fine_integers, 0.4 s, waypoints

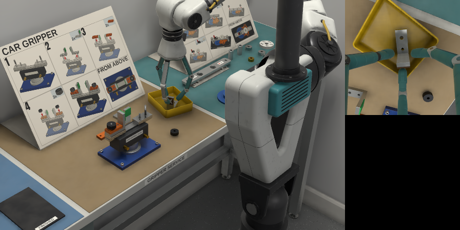R 468 -140 50, 0 0 -100, -99 17 0, 32, tips 0 -22 200, 20 11 200, -19 11 199. Camera -554 968 976, 56 -62 -55, -73 -69 2
46846,-14033,4996,-20289,23982,-6,3167,0,-2210,19975,1957,1130,19965,-1895,1121,19924

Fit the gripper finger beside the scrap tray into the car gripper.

48366,-9688,10222,-24488,19729,-20,3169,0,-2204,19978,1943,1134,19971,-1910,1127,19917
